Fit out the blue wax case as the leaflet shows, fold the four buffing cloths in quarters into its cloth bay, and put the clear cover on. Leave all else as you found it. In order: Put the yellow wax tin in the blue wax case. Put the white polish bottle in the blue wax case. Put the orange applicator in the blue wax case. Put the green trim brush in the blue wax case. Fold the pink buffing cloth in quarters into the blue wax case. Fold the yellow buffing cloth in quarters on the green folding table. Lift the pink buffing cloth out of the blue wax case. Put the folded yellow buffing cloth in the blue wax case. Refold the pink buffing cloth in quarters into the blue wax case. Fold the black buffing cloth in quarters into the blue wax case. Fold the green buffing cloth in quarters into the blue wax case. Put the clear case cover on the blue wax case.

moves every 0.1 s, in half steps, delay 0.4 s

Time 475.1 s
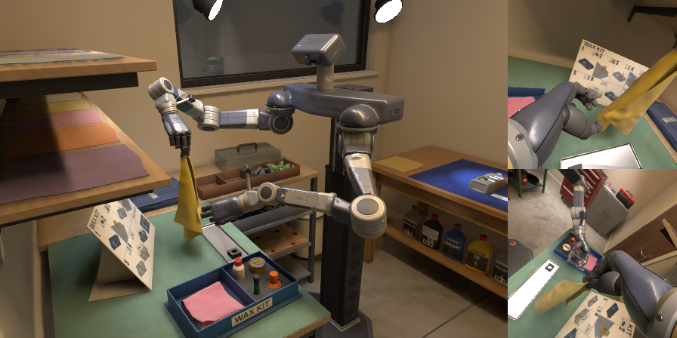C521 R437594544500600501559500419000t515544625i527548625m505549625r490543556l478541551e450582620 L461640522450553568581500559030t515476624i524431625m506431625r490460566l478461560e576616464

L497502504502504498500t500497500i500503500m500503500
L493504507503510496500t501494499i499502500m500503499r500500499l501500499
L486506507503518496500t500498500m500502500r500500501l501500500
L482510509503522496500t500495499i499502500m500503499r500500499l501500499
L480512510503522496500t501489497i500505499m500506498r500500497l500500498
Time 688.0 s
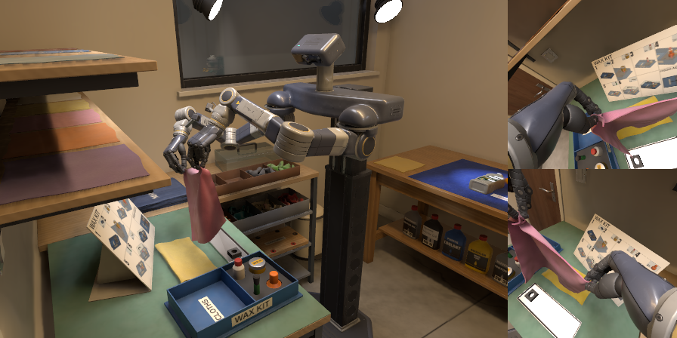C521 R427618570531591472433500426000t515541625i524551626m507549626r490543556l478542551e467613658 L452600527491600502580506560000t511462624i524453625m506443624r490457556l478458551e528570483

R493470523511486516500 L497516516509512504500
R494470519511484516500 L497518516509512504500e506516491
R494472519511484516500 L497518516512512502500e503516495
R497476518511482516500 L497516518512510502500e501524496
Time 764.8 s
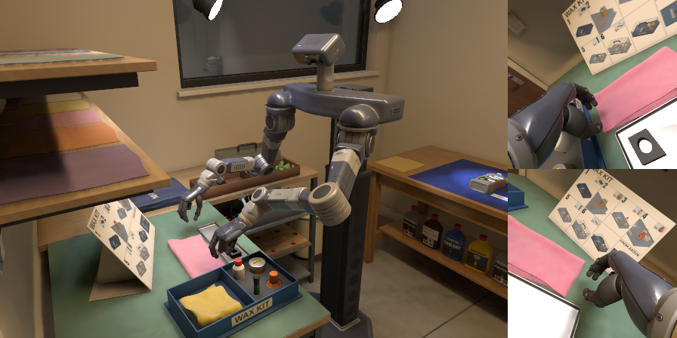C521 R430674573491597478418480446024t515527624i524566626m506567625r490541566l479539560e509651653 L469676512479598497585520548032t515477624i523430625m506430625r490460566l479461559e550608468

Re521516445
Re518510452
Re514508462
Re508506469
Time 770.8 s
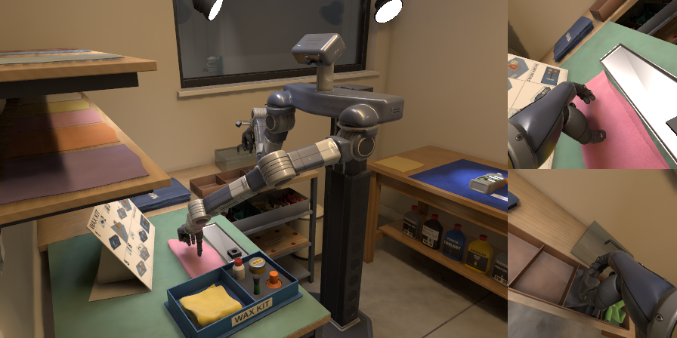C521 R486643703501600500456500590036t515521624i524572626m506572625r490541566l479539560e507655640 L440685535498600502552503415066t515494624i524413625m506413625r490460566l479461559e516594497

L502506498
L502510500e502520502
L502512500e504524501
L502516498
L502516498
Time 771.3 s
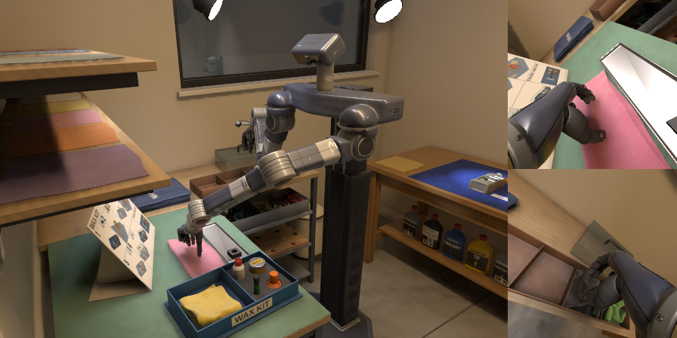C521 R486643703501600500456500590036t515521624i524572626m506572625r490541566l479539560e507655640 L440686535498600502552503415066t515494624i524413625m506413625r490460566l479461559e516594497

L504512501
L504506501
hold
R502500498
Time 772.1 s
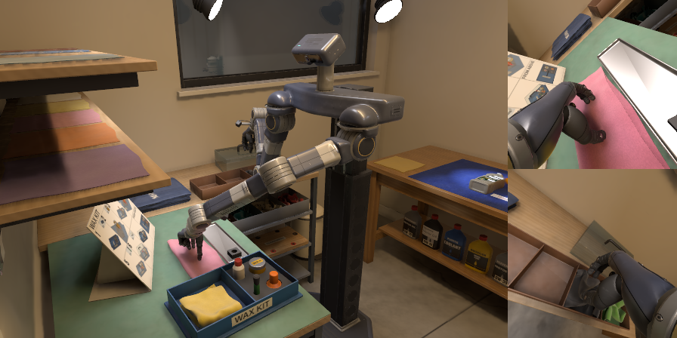C521 R487643703501600500456500590036t515521624i524572626m506572625r490541566l479539560e507655640 L440689535498600502552503415067t515494624i523413625m506413625r490460566l479461559e516599498

Lm500512500
Lt500499500i500512500m500512500
Lt501494500i500502500m500502500
Lt502481498i499507499m500507498r500500498l500500498
Lt503467494i499512497m499512496r500500497
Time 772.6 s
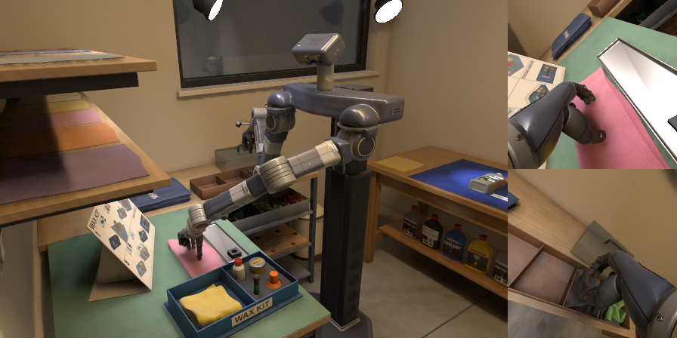C521 R487643703501600500456500590036t515521624i524572626m506572625r490541566l479539560e507655640 L440689535498600502552502415057t515492624i524420625m506419625r490460566l479461559e516599498

Lt503464491i499515496m499515495l501500497
Lt502472491i499515496m499514496r500500497
Lt501488496i499510498m500509498r500500497l501499497
Lt500497501i500506500m500505501
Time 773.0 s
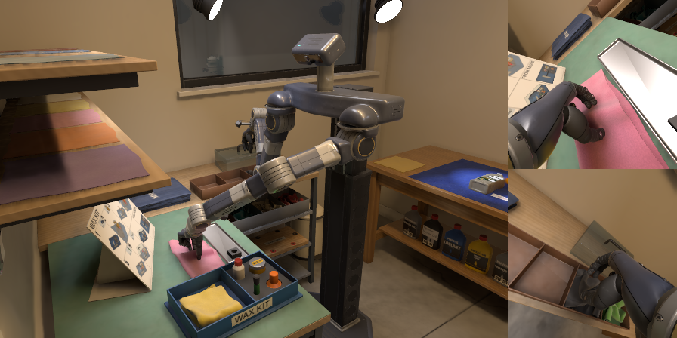C521 R487643703501600500456500590036t515521624i524572626m506572625r490541566l479539560e507655640 L440689535498600502552502415041t515484624i523428625m506428624r490460565l479461558e516599498

Lt500501502i500504501m500502502r500500497l500500498
Lt499503502l500500498
Lt499503502r500499497l500500498
Li500503500m501502500l500499498
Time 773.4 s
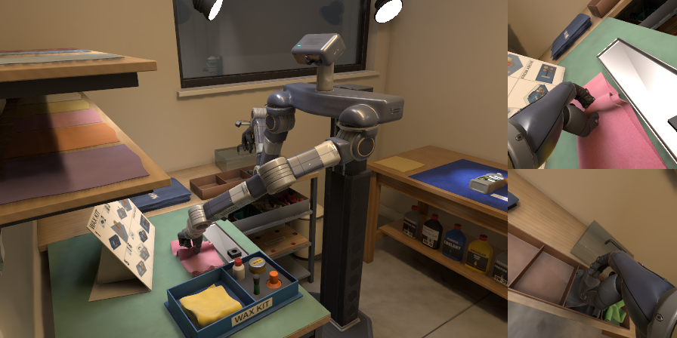C521 R486643703501600500456500590036t515521624i524572626m506572625r490541566l479539560e507655640 L440690535498600502552503415005t517460619i523439623m506440621r490460561l479460555e516599498

Lt499502501m501501501
Lt499503501r499498499l500499500
Lt499503501i500502500r499499501l500500501
Lt499503501r500500502l500500502
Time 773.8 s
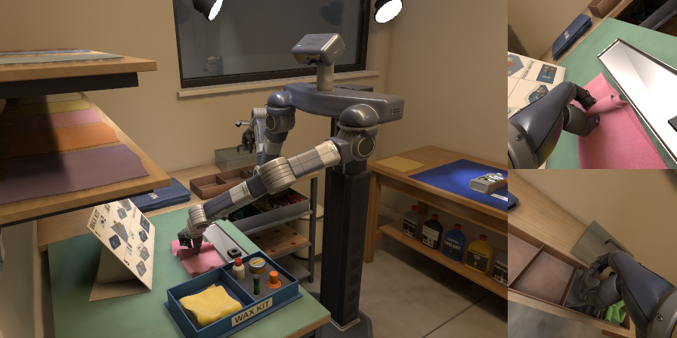C521 R486643703501600500456500590036t515521624i524572626m506572625r490541566l479539560e507655640 L440690535498600502552503415007t516464622i523441625m506441624r490459558l479460552e517599498

Lt499503501r500501503l500501503
Lt499503501r500501503l501501503
Lt499500500i500503500m500502500r500500503l501501503
Lt500491497i499507498m499505498r500500501l501500501
Lt501482494i498511496m499509496r500499499l500499499
Lt502479492i498513495m499511495r500500497l500500498
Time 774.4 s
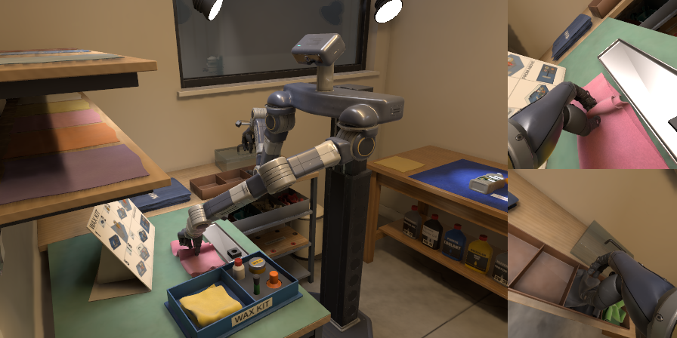C521 R486643703501600500456500590036t515521624i524572626m506572625r490541566l479539560e507655640 L440689535498600502552503415009t516466623i523442625m506442624r490459560l478460554e517599498

Ll500499498
Lt502480492r500499497l500499498
Lm500510496r500499497l500499498
Li498512496l500499498
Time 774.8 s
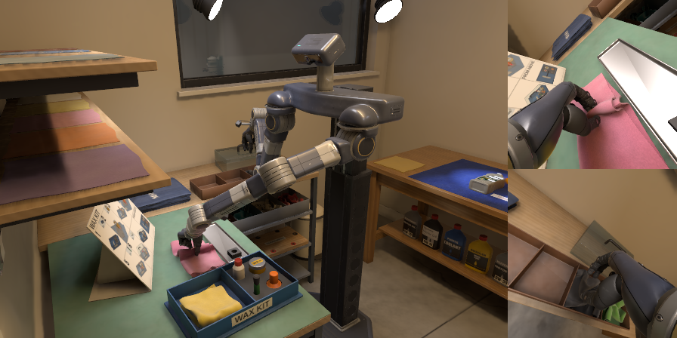C521 R487643703501600500456500590036t515521624i524572626m506572625r490541566l479539560e507655640 L440690535498600502552503415004t516463623i523444625m506444624r490459561l479460555e517599498

Li498513495r500499498l500499498
L504504499t502479491m498511495
L504500499500500500500i497513495
L504492499t501478491
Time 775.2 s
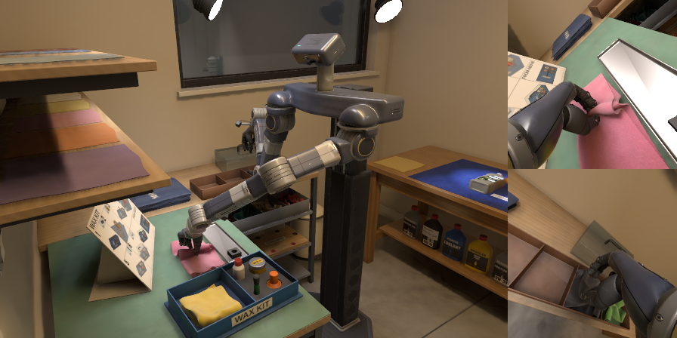C521 R486643703501600500456500590036t515521624i524572626m506572625r490541566l479539560e507655640 L440689535498600502552503415003t516463623i523444625m507445624r490458558l478459553e517599498

L505480497
L503468496i497513495
L502462498
L500460498
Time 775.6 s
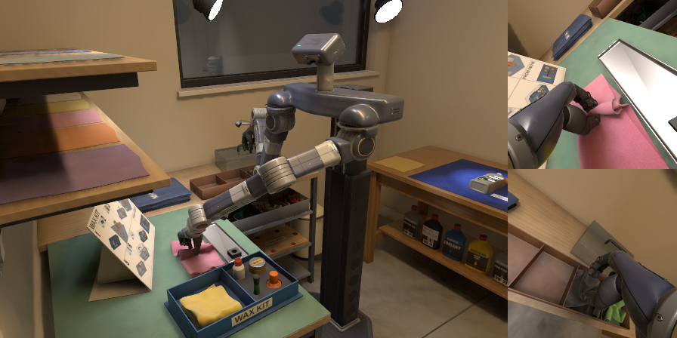C521 R486643703501600500456500590036t515521624i524572626m506572625r490541566l479539560e507655640 L440689535498600502552503415003t516463623i524445625m505446624r490457556l478458551e517599498

L500460498t502477491m500510495
L502462498
L501462496i498514495
L501464496m501511495
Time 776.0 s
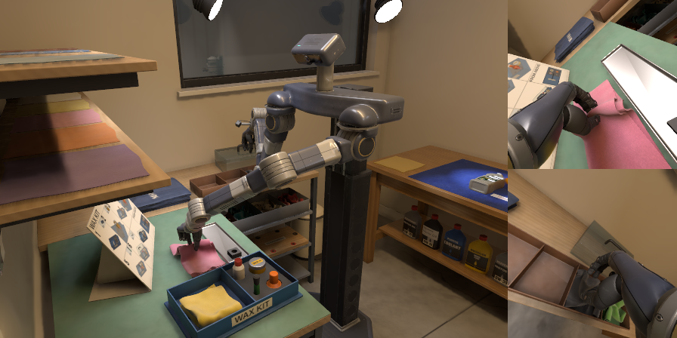C521 R486643703501600500456500590036t515521624i524572626m506572625r490541566l479539560e507655640 L440682535498600502552503415003t516464623i523445625m505447624r490457556l478458551e517593495

L501464496
L501464496t502476490m500512494
L503462496t501475490i495514494
L503462496
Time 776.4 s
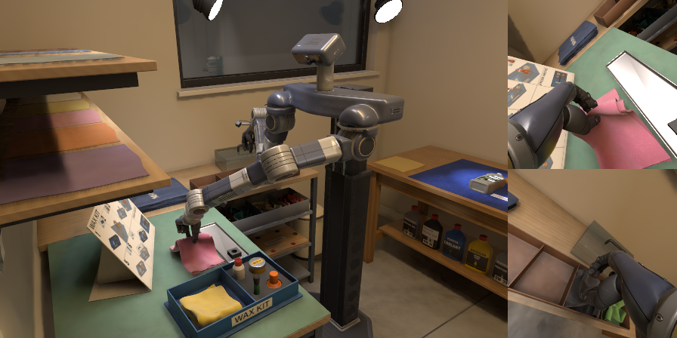C521 R486643703501600500456500590036t515521624i524572626m506572625r490541566l479539560e507655640 L439674534498600502552503415003t516464624i525446626m505447625r490457556l478458551e518587494

L501462494
L501466494
L501464496t502475490
L501464496
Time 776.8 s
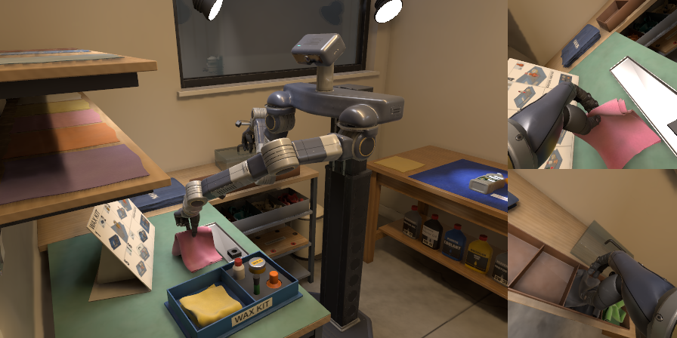C521 R486643703501600500456500590036t515521624i524572626m506572625r490541566l479539560e507655640 L439666533498600502552503415002t516464624i524446626m507447625r490457556l478458551e519581492

L501462496
L501462496m498512494
L501460496
L501462494
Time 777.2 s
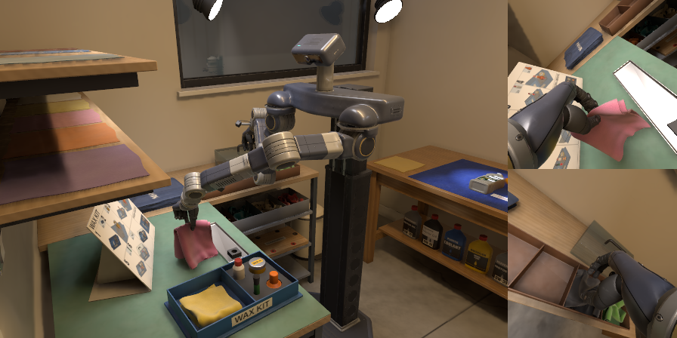C521 R486643703501600500456500590036t515521624i524572626m506572625r490541566l479539560e507655640 L439658532498600502552503415002t516464624i524446626m507447625r490457556l478458551e519577491

L503468496t502474489i496515494
L503478496
L502488498
L502494498i497516494
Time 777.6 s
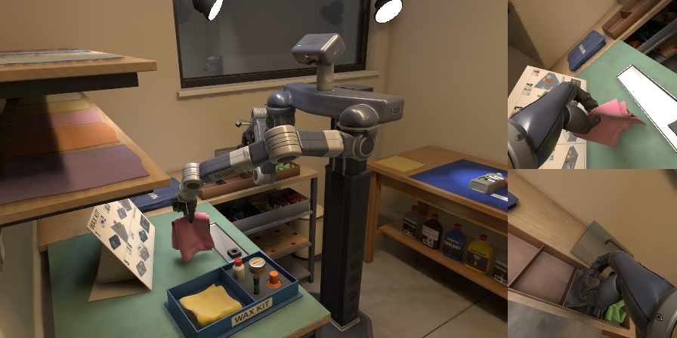C521 R486643703501600500456500590036t515521624i524572626m506572625r490541566l479539560e507655640 L438650532498600502552503415002t517464624i524446626m508448625r490457556l478458551e521572491

hold
hold
Lt502473489m497512494
hold
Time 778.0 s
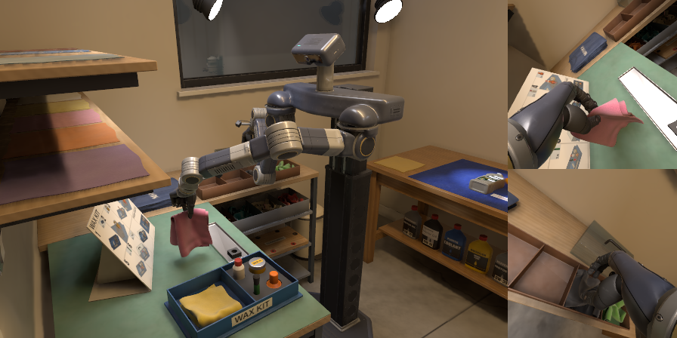C521 R486643703501600500456500590036t515521624i524572626m506572625r490541566l479539560e507655640 L438647531498600502552503415002t516464624i523446626m508448625r490457556l478458551e521570491

hold
Li496516493m497513493
Lt502472488
hold
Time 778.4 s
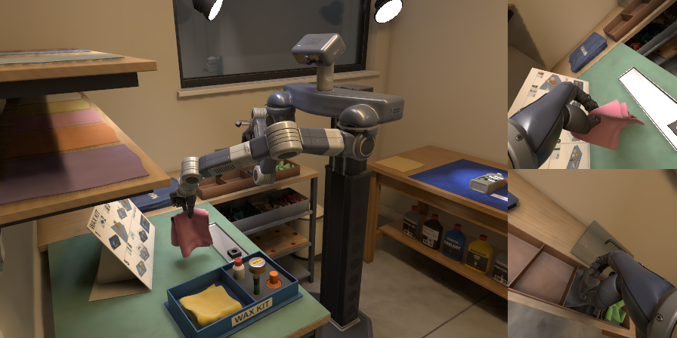C521 R486643703501600500456500590036t515521624i524572626m506572625r490541566l479539560e507655640 L438647531498600502552503415002t516465624i524447626m508448625r490457556l478458551e521570491

hold
hold
hold
hold
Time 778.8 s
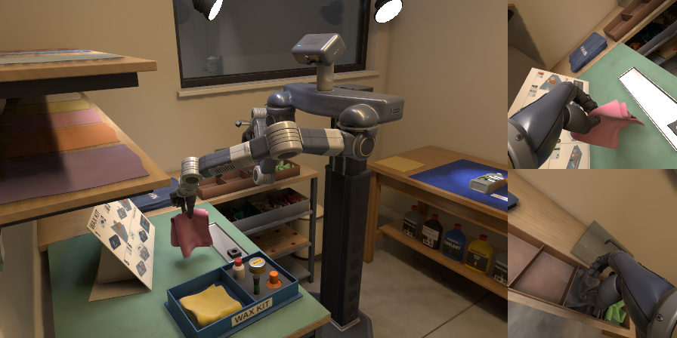C521 R486643703501600500456500590036t515521624i524572626m506572625r490541566l479539560e507655640 L438647531498600502552503415002t515465624i522447626m505449625r490457556l478458551e521570491

hold
hold
hold
hold
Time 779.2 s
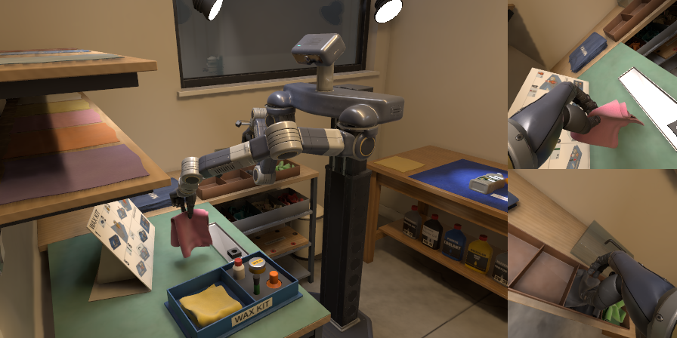C521 R486643703501600500456500590036t515521624i524572626m506572625r490541566l479539560e507655640 L438647531498600502552503415002t515465624i522447626m505449625r490457556l478458551e521570491

hold
hold
hold
hold
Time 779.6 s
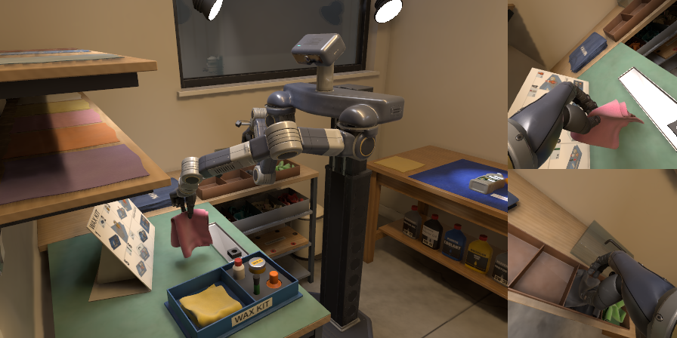C521 R486643703501600500456500590036t515521624i524572626m506572625r490541566l479539560e507655640 L438647531498600502552503415002t515465624i522447626m505449625r490457556l478458551e521570491

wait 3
L504502491
L504504478500498500500
L505506466
L504506460502498500500
L504508458502496500500
L505508456e508508489
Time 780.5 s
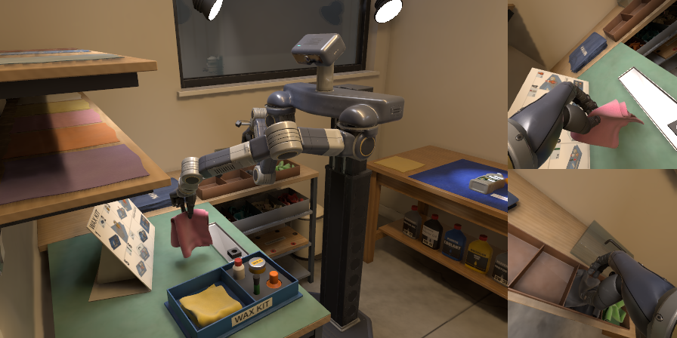C521 R486643703501600500456500590036t515521624i524572626m506572625r490541566l479539560e507655640 L438648530498600502552503415002t515465624i522447626m505449625r490457556l478458551e521571490

L504508458500498500500e503508495
L504508458500496500500
L504508458
L504508458500498500500
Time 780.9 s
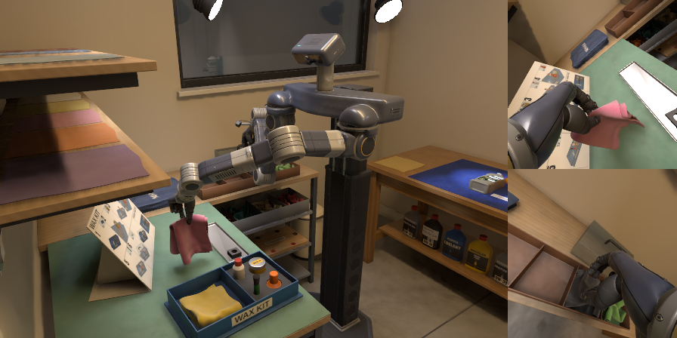C521 R486643703501600500456500590036t515521624i524572626m506572625r490541566l479539560e507655640 L439650521498600503554504416002t515465624i522447626m505449625r490457556l478458551e523573487

L506508460502498500500
L506508460502496500500
L506508458
L509510457500498500500
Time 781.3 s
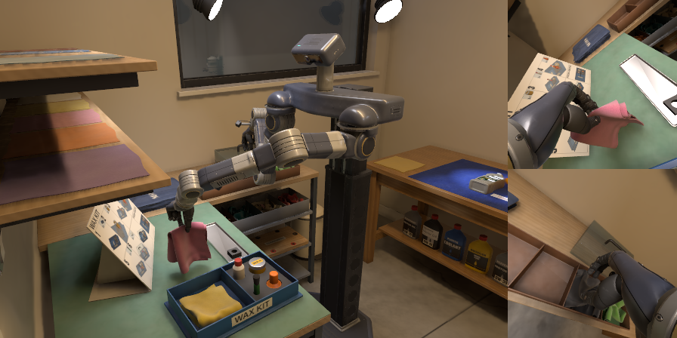C521 R486643703501600500456500590036t515521624i524572626m506572625r490541566l479539560e507655640 L439652511498600503556504417002t515465624i522447626m505449625r490457556l478458551e524576485

L510508457502498502500
L516508460504498503500
L522508462504498503500
L526506462503500505500
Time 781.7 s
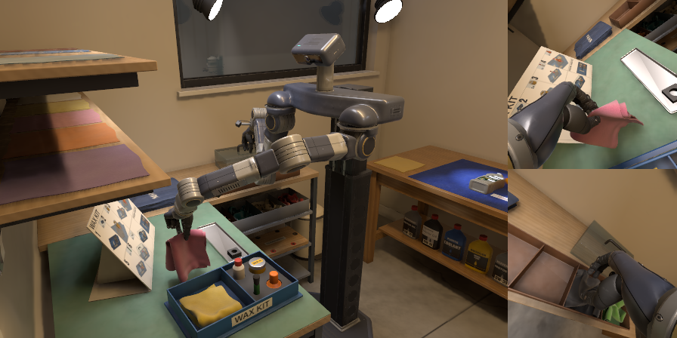C521 R486643703501600500456500590036t515521624i524572626m506572625r490541566l479539560e507655640 L440654503498600504558505418002t515465624i522447626m505449625r490457556l478458551e526579483

L527506465505500505500
L527506465505500503500
L527508465505500503500t503472489
L527508467505500503500
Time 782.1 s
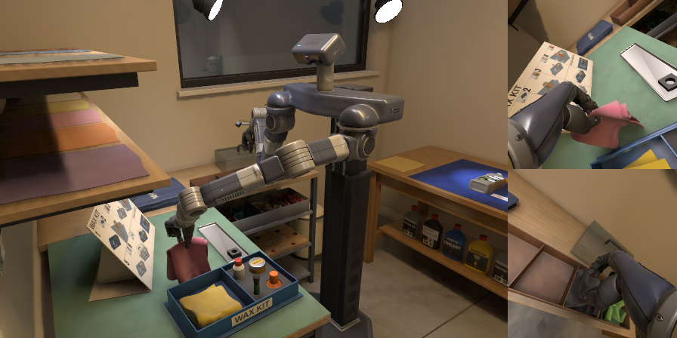C521 R486643703501600500456500590036t515521624i524572626m506572625r490541566l479539560e507655640 L443656495496600506559508419002t515465624i522447626m505449625r490457556l478458551e530581478

L527508467504500503500
L525510466504500503500
L527514467504500503500
L527516467504500503500
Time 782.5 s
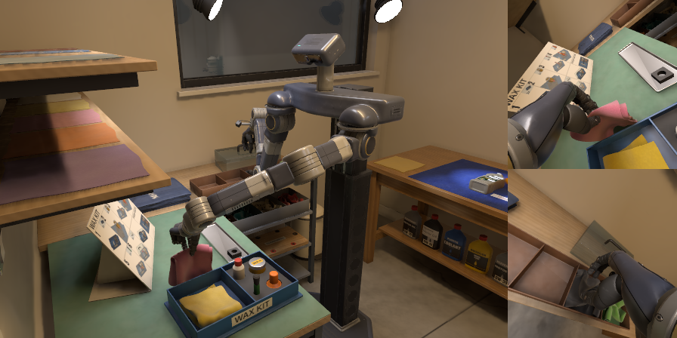C521 R486643703501600500456500590036t515521624i524572626m506572625r490541566l479539560e507655640 L448658487493599510558513420002t515464624i522446626m505449625r490457556l478458551e535584473

L527518469504500503500
L524518470
L524516470502500500500
L525516468504500501500
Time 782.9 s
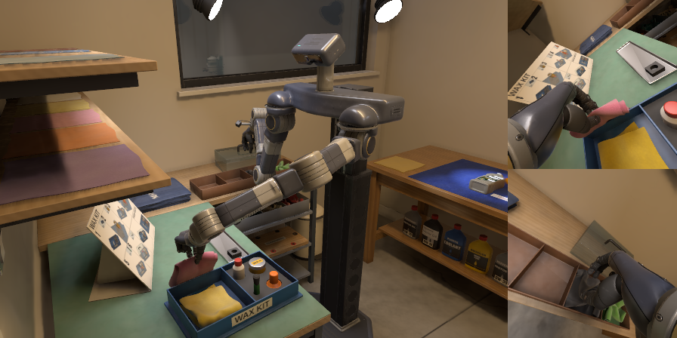C521 R487643703501600500456500590036t515521624i524572626m506572625r490541566l479539560e507655640 L454661479490599513558516420002t515464625i522446626m505448626r490457556l478458551e539588470

L527516469
L527518467502500502500
L527516467
L527514469
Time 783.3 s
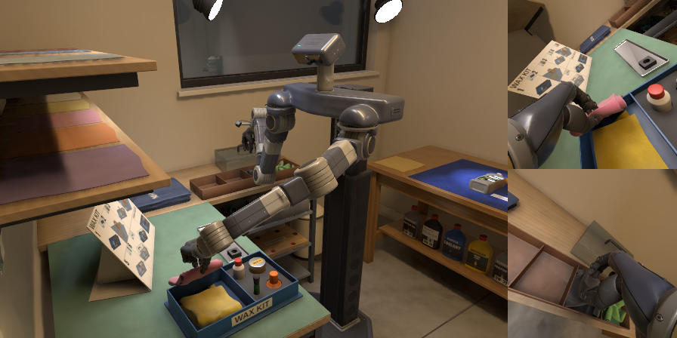C521 R487643703501600500456500590036t515521624i524572626m506572625r490541566l479539560e507655640 L458665473490598515558518420002t515464625i522446626m505448626r490457556l478458551e541592469

L527512469
L524512470
L524514470
L524516472
